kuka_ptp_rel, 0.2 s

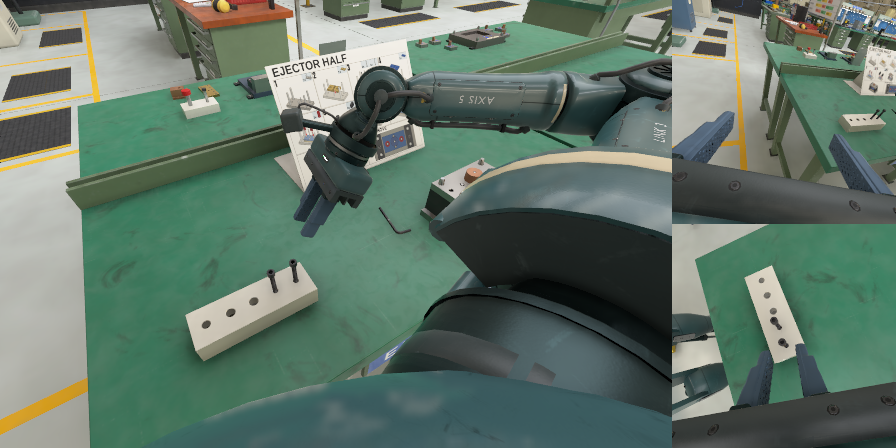R joints 80 91 -80 130 -72 63 -31, 352 -264 170, 19 49 -85, 92 -40 -3, 28. L joints -30 30 76 133 -67 83 -35, 278 390 265, 79 -53 -32, -56 -83 0, 110. Torso joints 389. Base. Head -46 45. Camera 86 -58 499, 49 -50 -71, -72 -70 0

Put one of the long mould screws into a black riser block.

R: PTP_REL {A1 -0.93, A2 -4.44, A3 -0.22, A4 -1.71, A5 0.55, A6 0.83, A7 -5.26}
